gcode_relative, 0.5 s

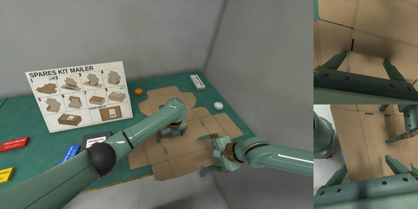R 369 -211 836, 35 40 -85, 85 25 47, 110. L 457 -65 815, 3 1 -100, 30 -95 0, 109. Base. Head 0 47. Camera 140 1 1381, 68 0 -73, 0 -100 0

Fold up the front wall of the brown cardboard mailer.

T1 G91 G1 X17.0 Y4.8 Z31.5 A-1.9 B6.3 C-0.3 S110.0
T2 G91 G1 X0.0 Y0.0 Z0.0 A0.0 B0.0 C0.0 S110.0
